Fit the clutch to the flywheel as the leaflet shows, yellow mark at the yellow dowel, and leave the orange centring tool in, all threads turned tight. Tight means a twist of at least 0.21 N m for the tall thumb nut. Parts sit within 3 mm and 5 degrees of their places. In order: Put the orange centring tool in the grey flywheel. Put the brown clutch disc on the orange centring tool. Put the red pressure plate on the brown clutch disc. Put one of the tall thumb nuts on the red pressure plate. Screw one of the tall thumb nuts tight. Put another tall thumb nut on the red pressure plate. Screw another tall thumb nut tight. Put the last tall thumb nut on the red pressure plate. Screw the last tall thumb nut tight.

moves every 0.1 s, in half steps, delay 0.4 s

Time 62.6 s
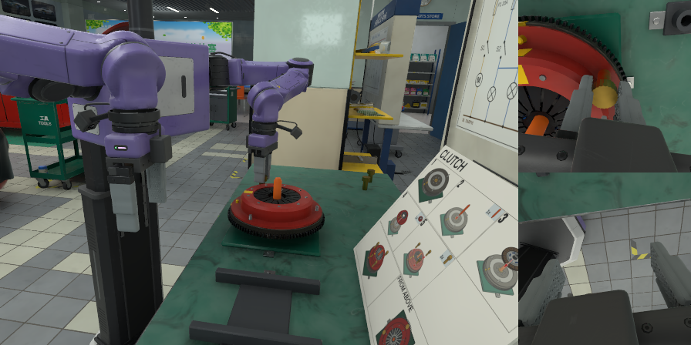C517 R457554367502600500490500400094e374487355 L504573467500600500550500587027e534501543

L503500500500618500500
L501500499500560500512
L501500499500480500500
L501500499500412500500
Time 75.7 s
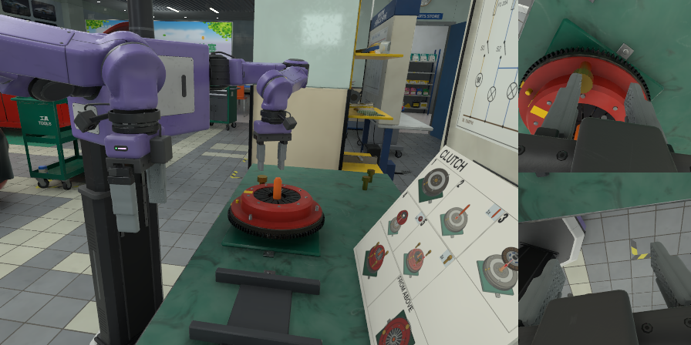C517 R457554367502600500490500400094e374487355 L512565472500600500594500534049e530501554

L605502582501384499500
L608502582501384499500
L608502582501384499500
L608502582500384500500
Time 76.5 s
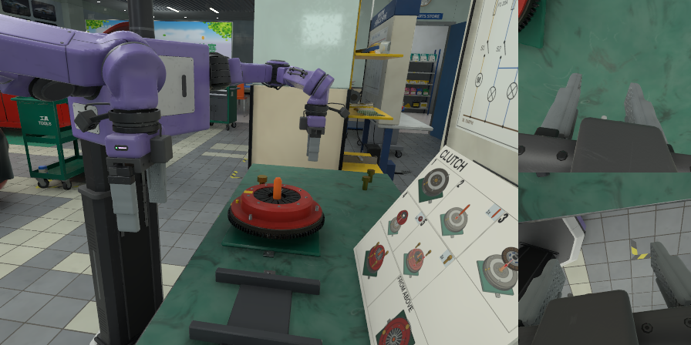C517 R457554367502600500490500400094e374487355 L542563495500600500505500600049e515502575

L607510580501384499500
L607512580501384499500
L607514580501384499500e519500482
L607516580501384499500e526502478
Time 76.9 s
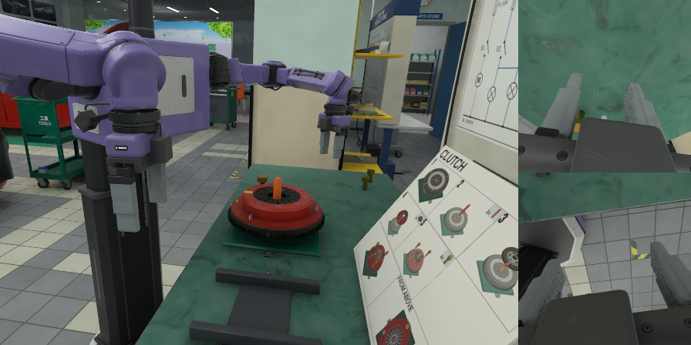C517 R457554367502600500490500400094e374487355 L561564509499600500440500580049e513503577

L607520580501384499500e531502469
L605522579501386499500e537500461
L604530577501386499500e543498452
L601538575501392499500e547502443
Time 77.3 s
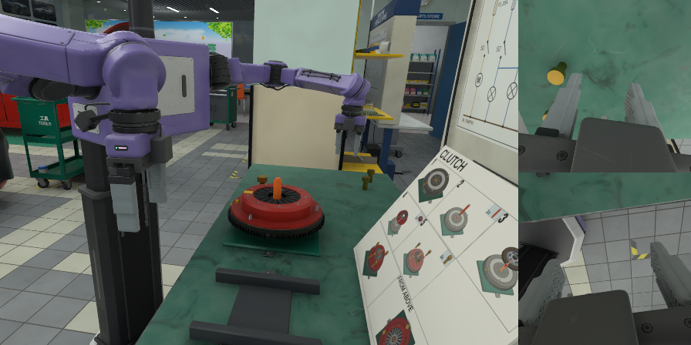C517 R457554367502600500490500400094e374487355 L578566522499600500404499529049e514503576

L590548566500420497500e546510435
L576556555500454497500
L553554537500480497500
L534548523
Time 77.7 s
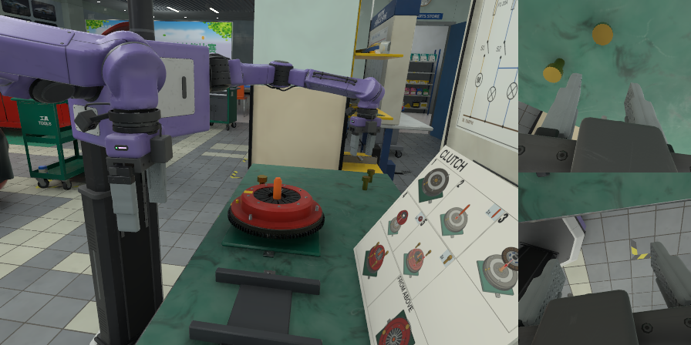C517 R457554367502600500490500400094e374488355 L594569534499600500405499468049e520503570

hold
L506518503
hold
hold
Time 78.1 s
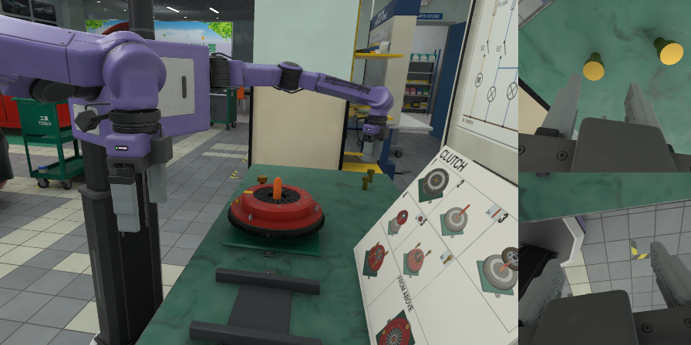C517 R457554367502600500490500400094e374487355 L607577544499600500422499437049e527505560

hold
hold
L499514501
L497526503
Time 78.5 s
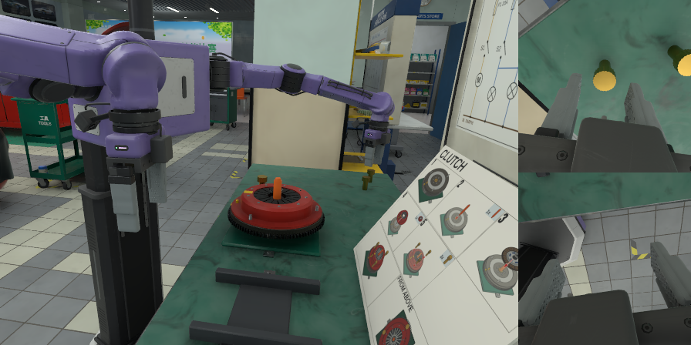C517 R457554367502600500490500400094e374487355 L609581545500600500423500437049e528506558

L496536501
L499536501
L499532501
L500524500
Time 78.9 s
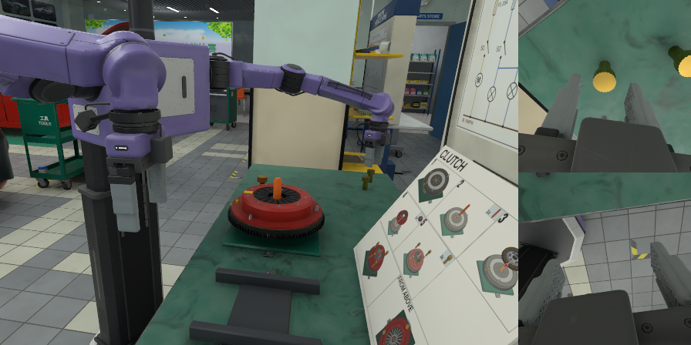C517 R457554367502600500490500400094e374487355 L609581545500600500422500437049e528506558

hold
L500508500
hold
hold
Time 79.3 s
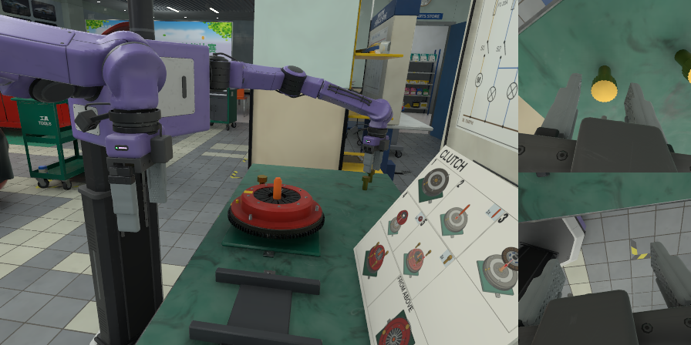C517 R457554367502600500490500400094e374487355 L608587546500600500422500437049e528508556

hold
L500500500500500500460
L500500500500500500460
L500500500500500500460
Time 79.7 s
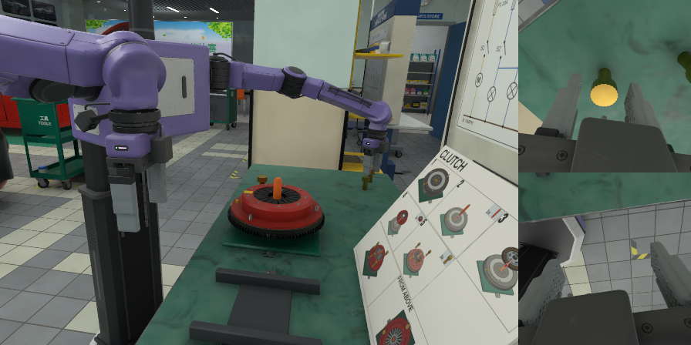C517 R457554367502600500490500400094e374487355 L608589546500600500422500437049e529509556

L500500500500500500490
L499500499500500500490
L499500499500500500490
hold
hold
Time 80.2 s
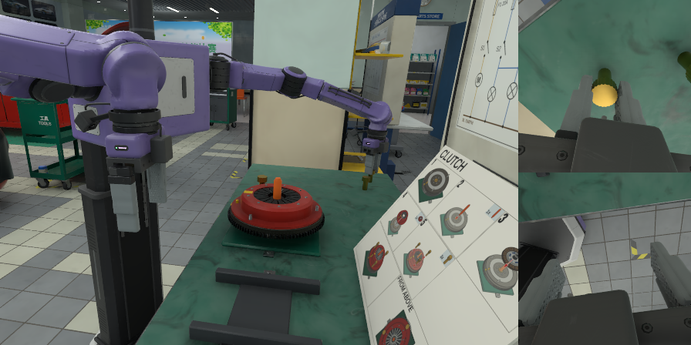C517 R457554367502600500490500400094e374487355 L608589546500600500422500437027e529509556

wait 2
L499476499500498500500
L494450491500494500500
L481422469500480500500
L461410443500468500500
L442414415500456500500
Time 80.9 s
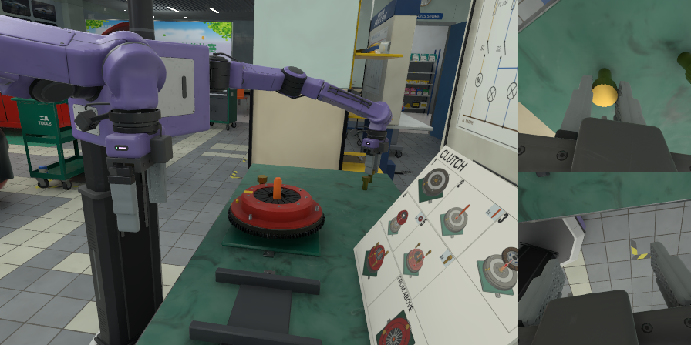C517 R457554367502600500490500400094e374487355 L608589546500600500422500437027e529509556

L430426395500452500500e476478541
L422442383500450503500e480486528
L419454378500448503500e490494515
L417462372499448501500
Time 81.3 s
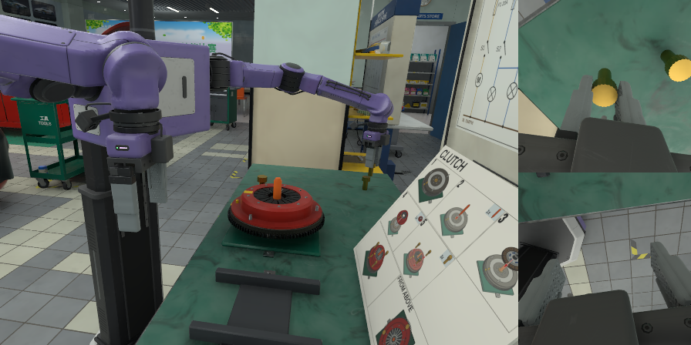C517 R457554367502600500490500400094e374487355 L607582543500600500426500433027e526505560

L415470370499448501500
L414474369499448501500
L412478370499448501500
L414482369499448501500
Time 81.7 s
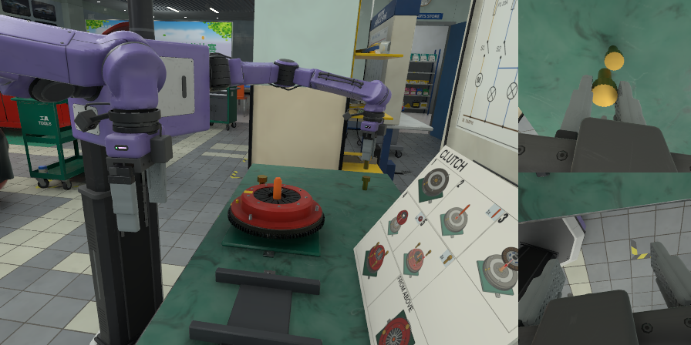C517 R457554367502600500490500400094e374487355 L595570525500600500448500415027e523502566

L414484369500448500500
L414488369501448501500e530482445
L412488370500448500500
L412492370499448501500
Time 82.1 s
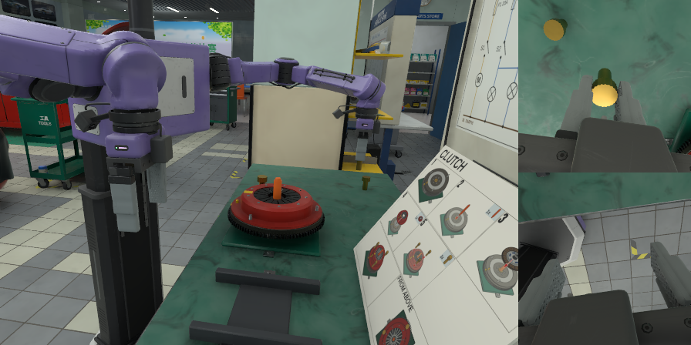C517 R457554367502600500490500400094e374487355 L582566505500600500473500404027e524500565

L412492370499448501500
L415494370499448501500e529472413
L415494370500448500500e526472404
L415494370499448501500e521470398
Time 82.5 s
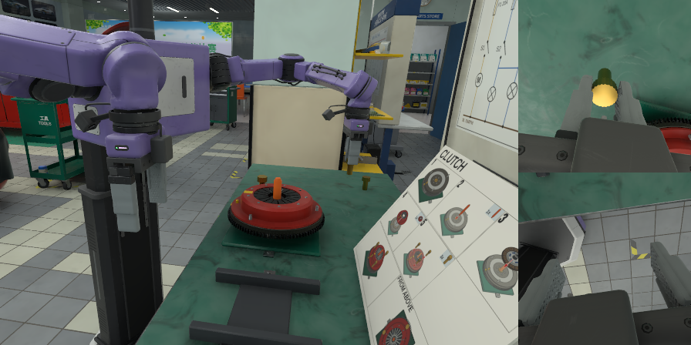C517 R457554367502600500490500400094e374487355 L569563485500600501501501400027e528497557

L415496373499452501500e515470393
L422496383497464500500e510476395
L432498399499478499500e505486405
L447498420e501490426
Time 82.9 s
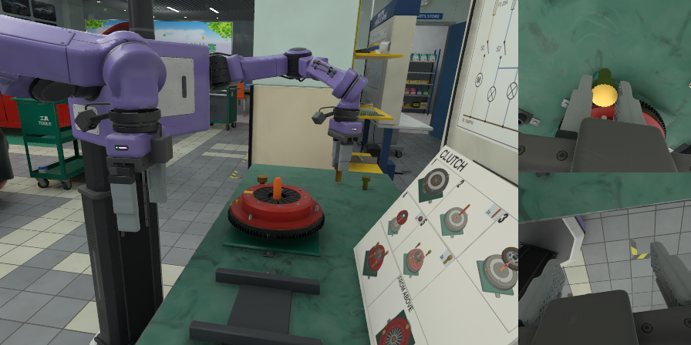C517 R457554367502600500490500400094e374487355 L556562465500600500528500404027e533492544

L461498443
L478498466
hold
hold
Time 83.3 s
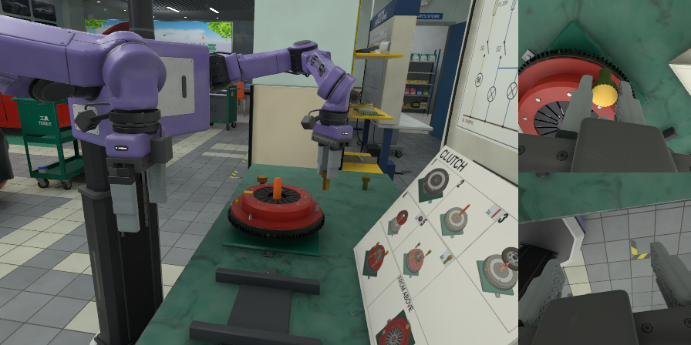C517 R457554367502600500490500400094e374487355 L544562446500600500548500412027e535488528

L499500499
hold
hold
L500506500
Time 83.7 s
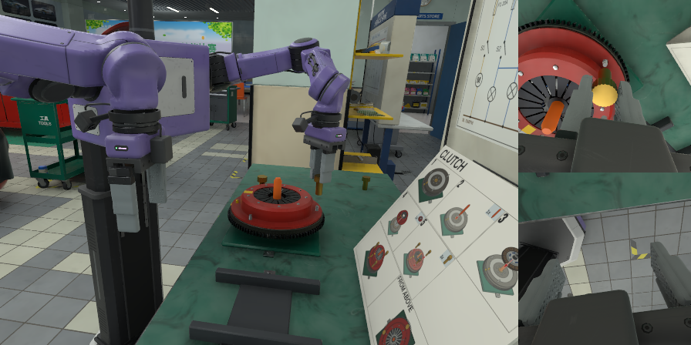C517 R457554367502600500490500400094e374487355 L539562439500600500550500413027e534487521

L501514501501500501500
L501524501
L501528501
L500530500
L500528500
